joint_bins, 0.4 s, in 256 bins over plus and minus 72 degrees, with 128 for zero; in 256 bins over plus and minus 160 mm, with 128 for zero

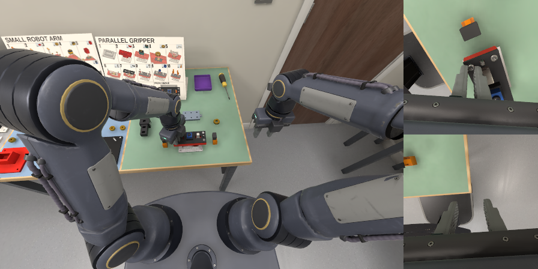R joints 13 1 16 119 -23 63 14, 337 -249 172, 0 0 -100, 0 -100 0, 40. L joints -50 35 -32 114 -1 43 84, 384 77 80, 0 0 -100, 89 -46 0, 9. Torso joints 432. Base. Head -4 58. Camera 40 -6 671, 53 -4 -85, -7 -100 0

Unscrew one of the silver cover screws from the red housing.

128 128 128 128 128 128 128 93 128 128 128 128 128 128 128 56 128 128 128 128 128 128
